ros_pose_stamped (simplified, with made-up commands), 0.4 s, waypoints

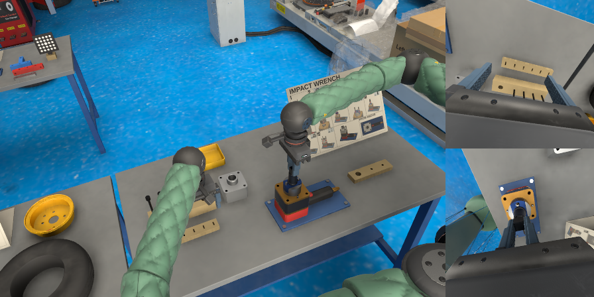R 599 135 214, 0 0 -100, 98 -19 0, 19. L 662 448 172, 0 0 -100, 16 99 0, 110. Camera 3 675 1035, 66 -33 -67, -52 -85 -9
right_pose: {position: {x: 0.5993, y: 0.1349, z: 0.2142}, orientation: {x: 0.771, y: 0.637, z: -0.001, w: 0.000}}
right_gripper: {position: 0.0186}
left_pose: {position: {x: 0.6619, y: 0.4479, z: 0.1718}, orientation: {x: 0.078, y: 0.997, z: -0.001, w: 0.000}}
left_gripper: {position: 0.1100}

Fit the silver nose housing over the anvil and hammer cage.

right_pose: {position: {x: 0.5993, y: 0.1349, z: 0.2182}, orientation: {x: 0.771, y: 0.636, z: 0.000, w: 0.002}}
right_gripper: {position: 0.0336}
left_pose: {position: {x: 0.6625, y: 0.4452, z: 0.1718}, orientation: {x: 0.078, y: 0.997, z: -0.001, w: 0.000}}
